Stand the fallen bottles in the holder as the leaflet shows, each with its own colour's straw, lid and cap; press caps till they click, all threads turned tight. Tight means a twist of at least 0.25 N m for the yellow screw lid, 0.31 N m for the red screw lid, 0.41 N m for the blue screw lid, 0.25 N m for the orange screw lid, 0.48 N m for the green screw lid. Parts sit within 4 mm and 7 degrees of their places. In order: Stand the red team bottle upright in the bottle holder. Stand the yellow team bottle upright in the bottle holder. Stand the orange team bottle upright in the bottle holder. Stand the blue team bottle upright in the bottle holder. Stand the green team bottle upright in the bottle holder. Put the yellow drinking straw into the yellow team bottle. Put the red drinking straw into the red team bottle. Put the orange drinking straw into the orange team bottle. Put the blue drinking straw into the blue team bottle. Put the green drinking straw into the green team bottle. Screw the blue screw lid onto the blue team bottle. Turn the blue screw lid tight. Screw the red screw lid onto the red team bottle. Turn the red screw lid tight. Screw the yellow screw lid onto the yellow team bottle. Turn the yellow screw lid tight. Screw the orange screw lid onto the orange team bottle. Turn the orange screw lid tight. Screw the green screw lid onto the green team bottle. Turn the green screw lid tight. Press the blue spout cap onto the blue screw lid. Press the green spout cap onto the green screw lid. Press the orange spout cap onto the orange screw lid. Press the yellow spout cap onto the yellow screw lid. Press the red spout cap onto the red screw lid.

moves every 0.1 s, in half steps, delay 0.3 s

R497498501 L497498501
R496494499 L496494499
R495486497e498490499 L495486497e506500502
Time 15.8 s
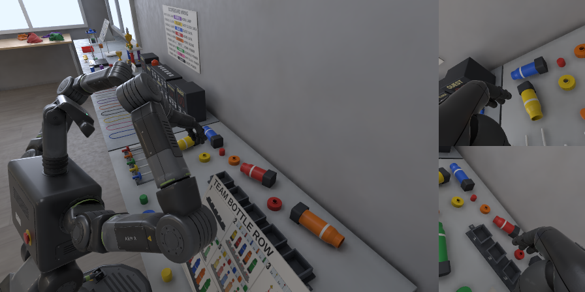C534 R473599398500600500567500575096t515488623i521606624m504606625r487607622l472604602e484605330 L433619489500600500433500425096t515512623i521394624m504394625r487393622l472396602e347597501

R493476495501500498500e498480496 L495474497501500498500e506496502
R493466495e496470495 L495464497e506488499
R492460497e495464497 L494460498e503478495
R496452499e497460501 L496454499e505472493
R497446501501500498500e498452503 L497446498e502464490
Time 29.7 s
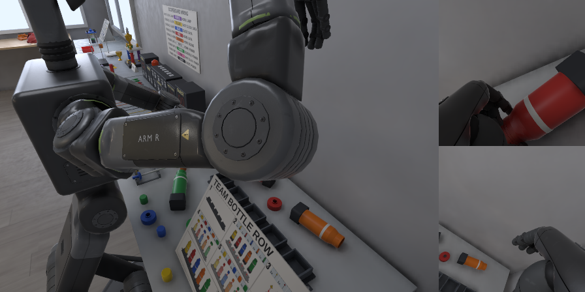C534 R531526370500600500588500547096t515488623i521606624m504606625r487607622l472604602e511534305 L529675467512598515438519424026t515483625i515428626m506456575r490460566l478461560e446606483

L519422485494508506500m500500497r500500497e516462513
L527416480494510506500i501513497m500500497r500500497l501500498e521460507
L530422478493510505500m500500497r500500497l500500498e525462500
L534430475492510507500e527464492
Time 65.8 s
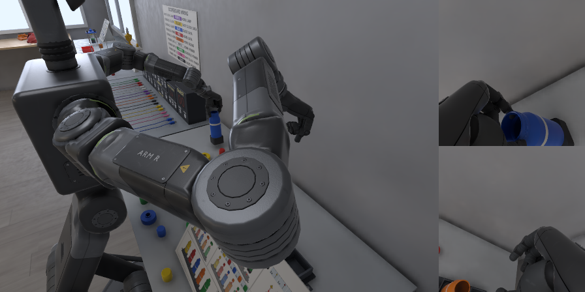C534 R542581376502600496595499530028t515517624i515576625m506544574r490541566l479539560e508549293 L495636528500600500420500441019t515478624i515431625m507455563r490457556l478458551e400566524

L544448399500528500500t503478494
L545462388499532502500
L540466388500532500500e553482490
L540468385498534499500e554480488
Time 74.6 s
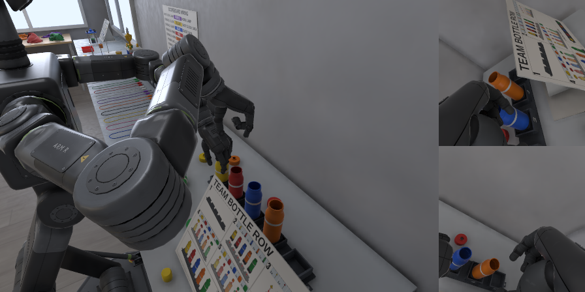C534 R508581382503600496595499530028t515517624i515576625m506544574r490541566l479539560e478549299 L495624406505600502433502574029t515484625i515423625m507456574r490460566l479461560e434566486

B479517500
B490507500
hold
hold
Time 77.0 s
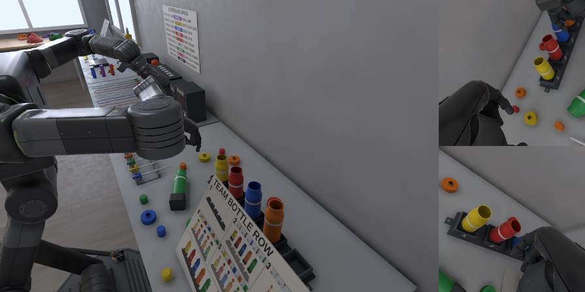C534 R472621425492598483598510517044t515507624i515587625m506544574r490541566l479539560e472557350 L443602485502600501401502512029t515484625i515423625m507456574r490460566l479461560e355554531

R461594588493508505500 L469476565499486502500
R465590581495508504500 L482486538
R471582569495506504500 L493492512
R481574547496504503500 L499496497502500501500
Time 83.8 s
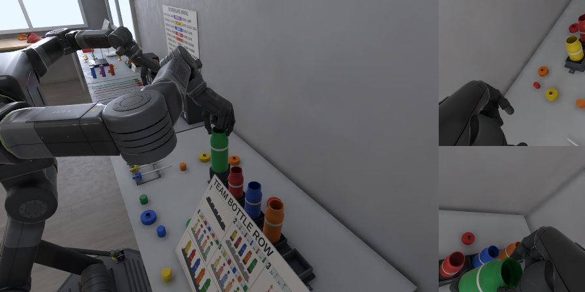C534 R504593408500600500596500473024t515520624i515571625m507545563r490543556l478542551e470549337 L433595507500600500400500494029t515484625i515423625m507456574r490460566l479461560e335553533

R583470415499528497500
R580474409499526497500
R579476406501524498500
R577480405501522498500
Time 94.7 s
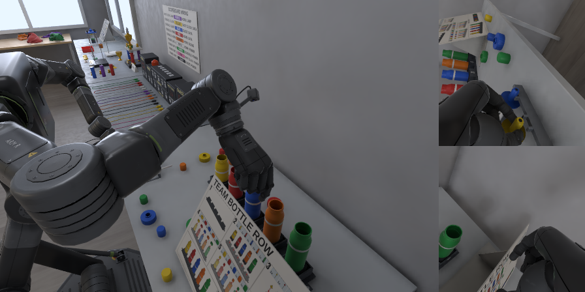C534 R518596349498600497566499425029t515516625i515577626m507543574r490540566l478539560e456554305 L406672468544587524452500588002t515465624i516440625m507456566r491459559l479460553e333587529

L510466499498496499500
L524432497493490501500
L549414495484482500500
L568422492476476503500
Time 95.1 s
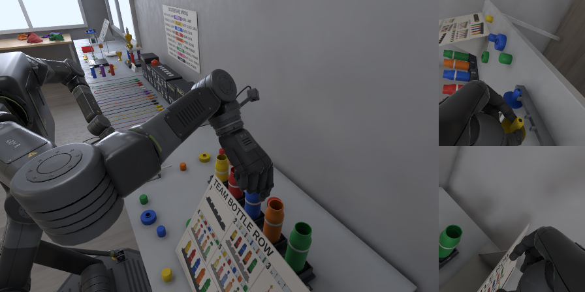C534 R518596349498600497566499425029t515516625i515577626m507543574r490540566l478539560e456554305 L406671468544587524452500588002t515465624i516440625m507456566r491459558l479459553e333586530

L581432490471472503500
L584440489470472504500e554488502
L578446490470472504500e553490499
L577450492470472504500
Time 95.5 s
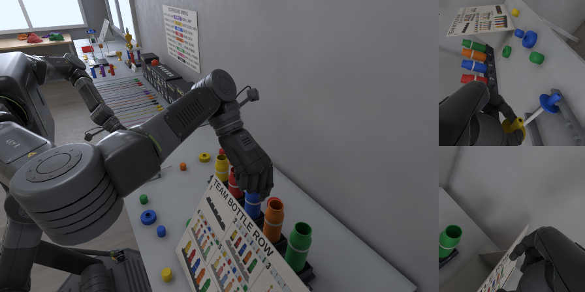C534 R518595349498600497566499425029t515516625i515577626m507543574r490540566l478539560e456554305 L416656466540590519441510580002t515465624i516440625m507456565r491459558l479459553e336581531

L573454492470474504500
L573454492469474506500
L569454490468476508500
L568454492468476508500
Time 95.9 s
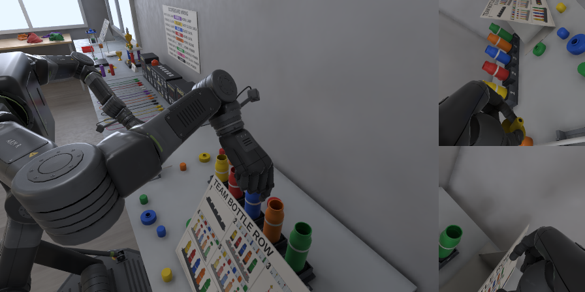C534 R518596349498600497566499425029t515516625i515577626m507543574r490540566l478539560e456554305 L432646464534594507427522564002t515465624i516440625m507456565r491459558l479459553e346579531

L566456493470478509500
L566458493469480510500
L566458493466480511500
L564458492466480511500
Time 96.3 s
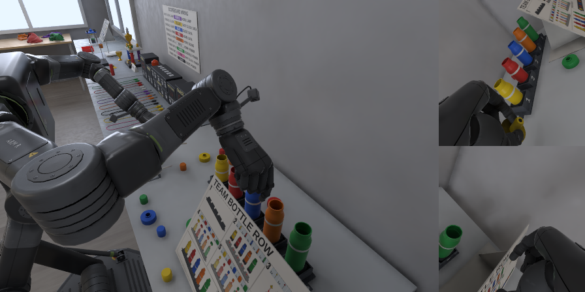C534 R518596349498600497566499425029t515516625i515577626m507543574r490540566l478539560e456554305 L446637461529595492416529545002t515465624i516440625m507456565r491459558l479459553e356578530

L562458491466480511500e546480487
L561458492466482511500
L561460492466484511500
L561460492464484512500
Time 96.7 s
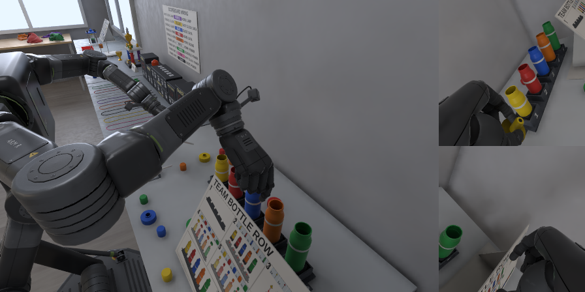C534 R518596349498600497566499425029t515516625i515577626m507543574r490540566l478539560e456554305 L459629459523594474408530527002t515465624i516440625m507456565r491459558l479459553e365575528

L559460491464486512500
L561460492465486513500
L562460491465488513500
L563458489465488515500
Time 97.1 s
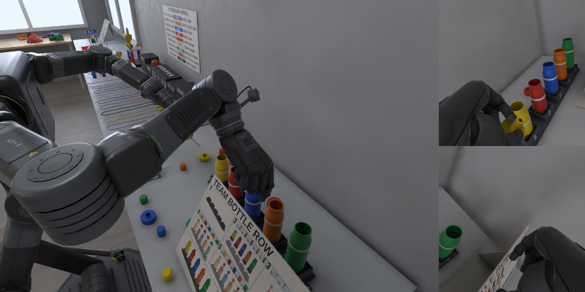C534 R518596349498600497566499425029t515516625i515577626m507543574r490540566l478539560e456553305 L471622456519587455404526509002t515465624i516440625m507456565r491459558l479459553e374570524

L563460489463488514500
L566460488463490514500
L570460488463490514500
L573464488465490513500
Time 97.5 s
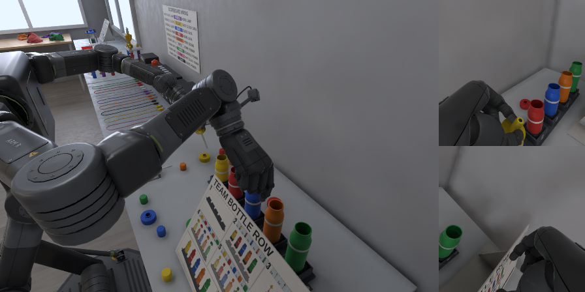C534 R518596349498600497566499425029t515516625i515577626m507543574r490540566l478539560e456553305 L484613453515576437401517496002t515465624i516440625m507456565r491459558l479459553e383568519

L563484489469492510500
L547506489475494509500
L523512495484496505500t500493498i501507498r499499499
L507504499
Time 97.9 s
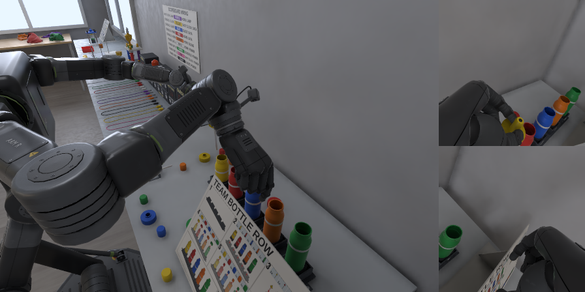C534 R518596349498600497566499425029t515516625i515577626m507543574r490540566l478539560e456553305 L498606450513560421401505487002t515465624i516440625m507456565r491459558l479459553e392575511

Lm500500499
hold
hold
hold
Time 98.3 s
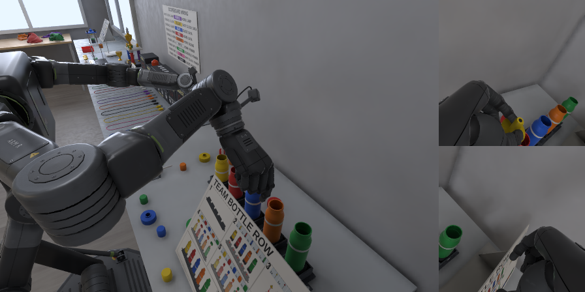C534 R518596349498600497566499425029t515516625i515577626m507543574r490540566l478539560e456553305 L503608448513552416401500485002t515465624i516440625m507456565r490458558l479459553e396581505

hold
L496496500
hold
hold
hold
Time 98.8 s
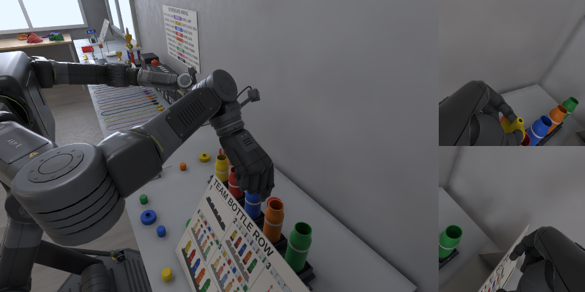C534 R518596349498600497566499425029t515516625i515577626m507543574r490540566l478539560e456553305 L503608449513552416401500485002t515465624i516440625m507456565r490458558l479459553e396581505

L497500501496500503500
L497504501494500503500
L497522501
L497544501
L496566500
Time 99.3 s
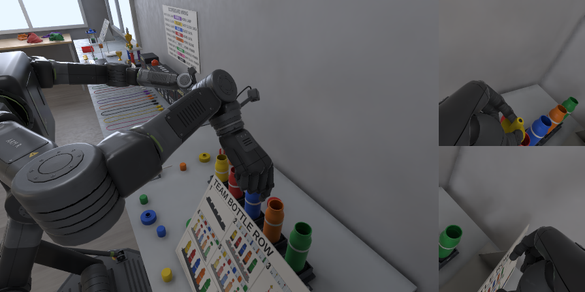C534 R518596349498600497566499425029t515516625i515577626m507543574r490540566l478539560e456553305 L503607449513552416401500485002t515465624i516440625m507456565r490458558l479459553e396581505

L497576501e502544476
L497580501t502494499i501506499e502544471
L497576501e504542468
L496566500
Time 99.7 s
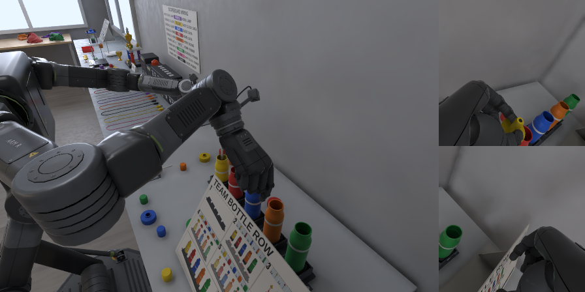C534 R518596349498600497566499425029t515516625i515577626m507543574r490540566l478539560e456553305 L503615448512550414401498485002t515465624i516440625m507456565r490458558l479459553e396587502

L497558501
L497544501
L497538501
L497530501
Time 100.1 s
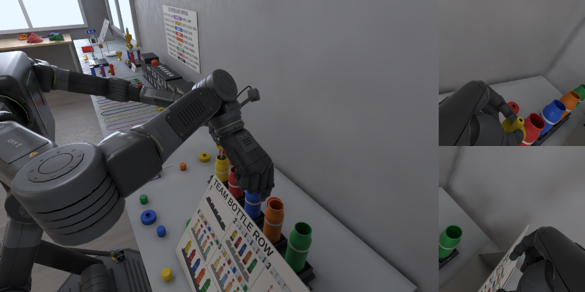C534 R518596349498600497566499425029t515516625i515577626m507543574r490540566l478539560e456553305 L503631448512550414401498485002t516465624i516440626m507456565r490458558l479459553e396595497

L497526501
L496520500
L496518503
hold
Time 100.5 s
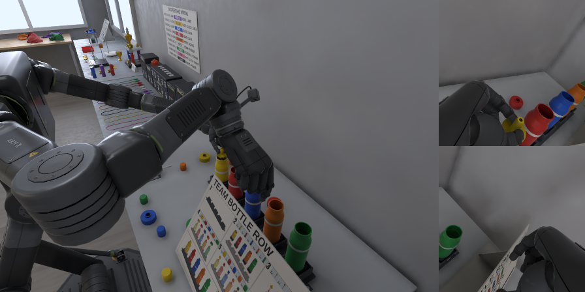C534 R518596349498600497566499425029t515516625i515577626m507543574r490540566l478539560e456553305 L503639449512550414401498485002t516465624i516440626m507456565r490458558l479459553e397600492

L497502501
Lt500493498i500507498
Lt500494498i500506498m500500501
Lt500492498i501508498
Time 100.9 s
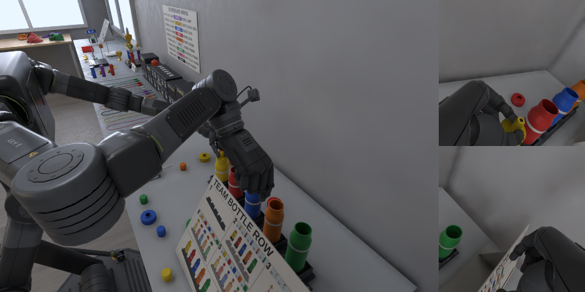C534 R518596349498600497566499425029t515516625i515577626m507543574r490540566l478539560e456553305 L503643449512550414401499485002t516465625i516440626m507456565r490458558l479459553e397601490

Lt500496499i501504499m500499500
L497498501500498500500t501500500i501500500m500500499
Lt500501500i500499500
Lt500502500i500498500
Lt499502500i499498500
Lt499503500i499497500
L497496501t500503500i499497500
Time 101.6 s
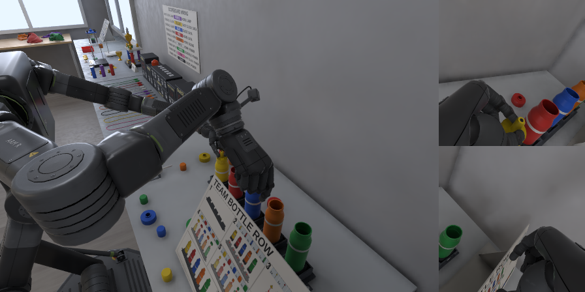C534 R518596349498600497566499425029t515516625i515577626m507543574r490540566l478539560e456553305 L503643449513550414401499484004t516467625i516440626m507456564r490458558l479459553e397602490

hold
Li500497500
hold
L496494503i500497500
L489472519504502500500i500499500
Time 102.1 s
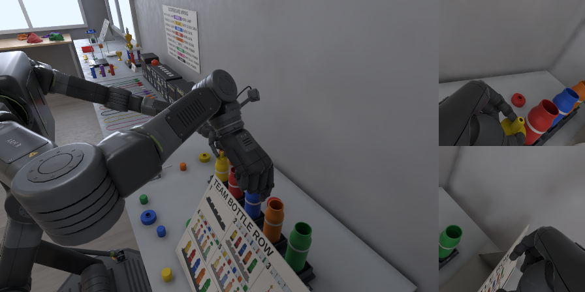C534 R518596349498600497566499425029t515516625i515577626m507543574r490540566l478539560e456553305 L503643449513550415401499484008t516470625i516437626m507456564r490458558l479459553e397602490

L480452537511504501500i500501500m500500503r500500502l500500502
L461450547522510501500t499501500m500500506r500501504l501502503e476452573
L438468542534518500500i499501500m500500504l501502503e468446576
L417484539546524500500m500502504r500500503l501502503e458434582
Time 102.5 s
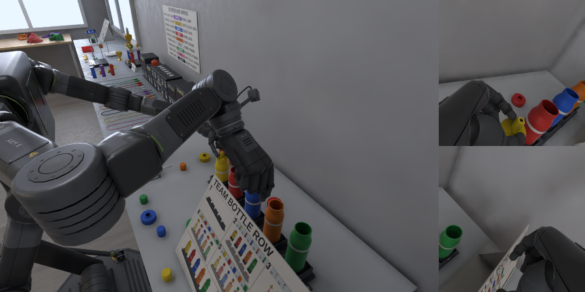C534 R518596349498600497566499425029t515516625i515577626m507543574r490540566l478539560e456553305 L503642449512551415401498485010t516470625i516434625m507456564r490458558l479459553e396601492

L402494537555526500500m500501504r500499503l500500502
L388506539564526501500i500501500r500500502l500500502
L378512536565522502500r500500502
L373516536563516502500m499499502l500500502
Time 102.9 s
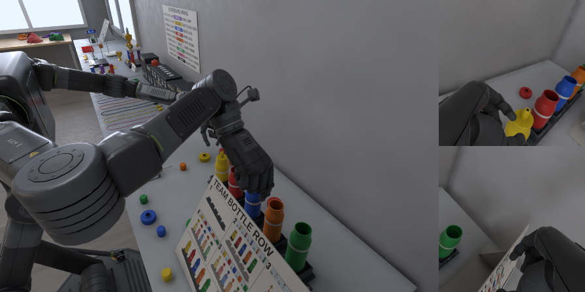C534 R518595349498600497567499425029t515516625i515577626m507543574r490540566l478539560e456553305 L492635459505568427400501494010t515471625i515435626m507457569r490459562l479461556e390590507

L369520535560510503500r500500502
L371522536554500502500r500501501
L371524536548488499500r500501501
L372524537539476496500
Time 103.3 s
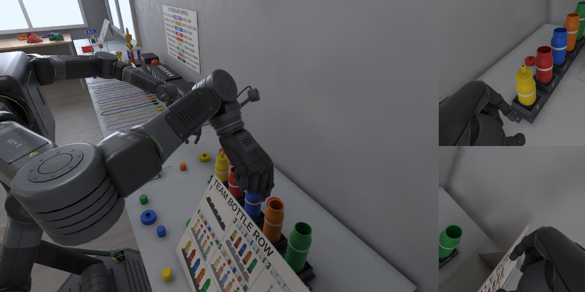C534 R518596349498600497566499425029t515516625i515577626m507543574r490540566l478539560e456554305 L469639467496592461400500509009t515471625i515436626m507457573r490459565l479461559e378573521

L374524538533464493500
L373526540524450490500
L377524537517438486500
L387522536510430482500
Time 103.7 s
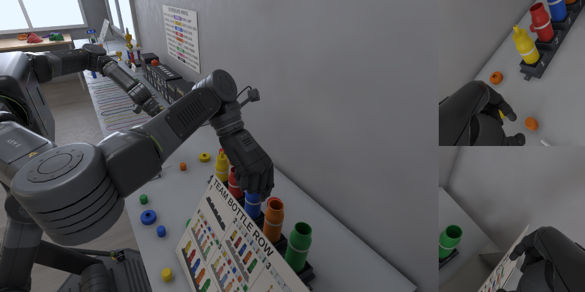C534 R518596349498600497566499425029t515516625i515577626m507543574r490540566l478539560e456554305 L445644476498600493400498502010t515471625i515436626m506457574r490460566l478461560e363570529

L399518531504428480500e444546494
L408518530498428478500e456542489
L417516527496428477500e463542489
L421518527492428477500e467542486
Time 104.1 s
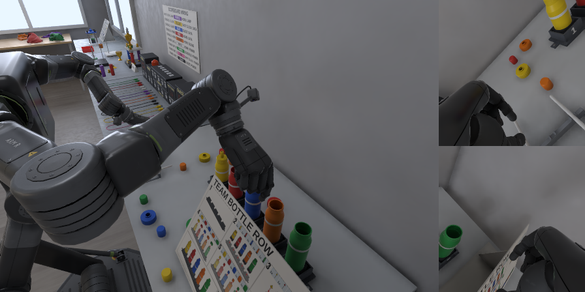C534 R518596349498600497567499425029t515516625i515577626m507543574r490540566l478539560e456554305 L421648484507600506407509464010t515471625i515436626m506457574r490460566l478461560e346579531

L427516526490428476500e470542484
L429518525490428476500e475540484
L430516523490430476500e476534485
L428518522489430474500e474530486
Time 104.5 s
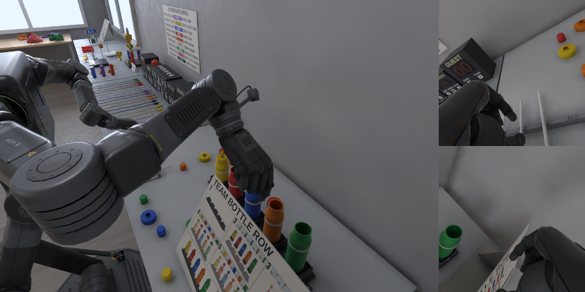C534 R518596349498600497566499425029t515516625i515577626m507543574r490540566l478539560e456553305 L405651490519598509437519425010t515471625i515436626m506457574r490460566l478461560e337587529

L431518522488432473500e467528484
L431520522487434474500e452528480
L434522521487436474500e436528476
L437522520487444477500e432520474
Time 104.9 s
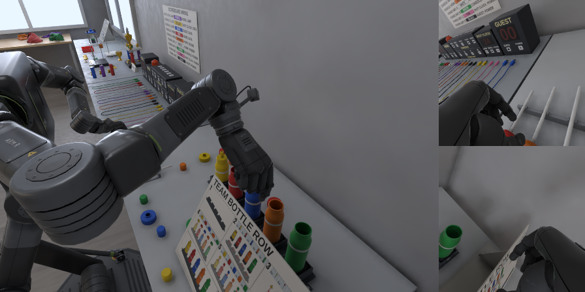C534 R518596349498600497566499425029t515516625i515577626m507543574r490540566l478539560e456554305 L391655494530594513482519403010t515471625i515436626m506457574r490460566l478461560e331593526

L445524518488452480500e438514475
L462530511491460484500e440526467
L476536507493466485500e443540455
L487526502496480491500e460532464
